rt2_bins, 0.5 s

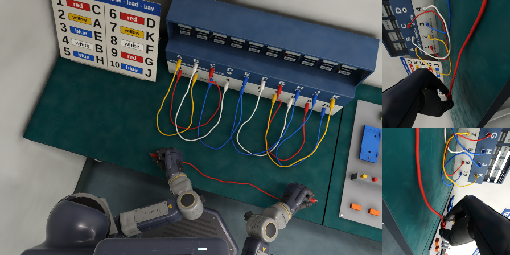R 332 -339 42, 13 -82 -56, 99 13 4, 1, tips 14 35 124, 16 57 126, 6 45 63, -10 43 56, -22 42 51. L 324 176 41, 6 83 -56, -100 5 -3, 1, tips 14 -36 125, 17 -58 127, 7 -45 62, -10 -42 56, -22 -41 51. Base. Camera 149 -9 1148, 27 9 -96, 29 -96 -1

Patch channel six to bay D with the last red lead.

0 165 167 170 128 129 192 255 128 129 128 128 129 128 128 128 128 128 128 129 129 127 129 166 103 170 128 129 61 255 128 127 128 128 128 128 128 128 128 129 128 129 128 128 128 128 128 128
